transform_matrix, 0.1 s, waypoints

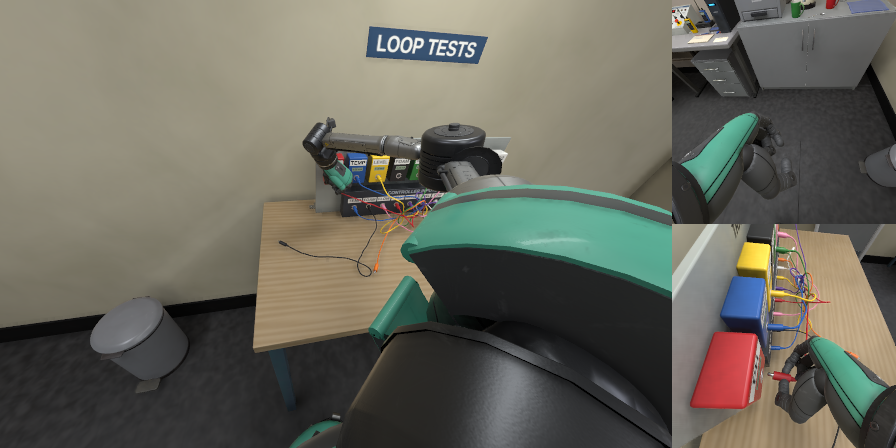R 494 -614 164, 47 -22 -86, -81 -50 -31, 1, tips 16 35 107, 19 56 108, 7 45 62, -10 43 55, -22 42 51. L 423 416 176, 37 -26 -89, -25 -95 17, 10, tips 18 -29 106, 18 -65 108, 6 -44 74, -10 -41 66, -22 -39 60. Base. Head -52 37. Camera 86 -69 560, 45 -63 -64, -78 -62 6
right matrix: 0.365 -0.805 0.467 0.494 -0.836 -0.504 -0.216 -0.614 0.410 -0.312 -0.857 0.164; gripper: 0.001; thumb: 0.016 0.035 0.107; index: 0.019 0.056 0.108; middle: 0.007 0.045 0.062; ring: -0.010 0.043 0.055; little: -0.022 0.042 0.051
left matrix: 0.894 -0.251 0.370 0.423 -0.159 -0.952 -0.261 0.416 0.418 0.174 -0.892 0.176; gripper: 0.010; thumb: 0.018 -0.029 0.106; index: 0.018 -0.065 0.108; middle: 0.006 -0.044 0.074; ring: -0.010 -0.041 0.066; little: -0.022 -0.039 0.060
base: 0.000 0.000 0.000
head: -0.902 0.644

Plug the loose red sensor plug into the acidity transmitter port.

right matrix: 0.371 -0.803 0.467 0.494 -0.834 -0.509 -0.214 -0.613 0.410 -0.310 -0.858 0.165; gripper: 0.000; thumb: 0.020 0.047 0.100; index: 0.021 0.044 0.101; ring: -0.010 0.044 0.055
left matrix: 0.894 -0.247 0.373 0.423 -0.154 -0.953 -0.261 0.416 0.420 0.176 -0.890 0.176; gripper: 0.011; thumb: 0.018 -0.030 0.107; middle: 0.006 -0.043 0.074; ring: -0.010 -0.041 0.065; little: -0.021 -0.039 0.060
base: 0.000 0.000 0.001
head: -0.900 0.644
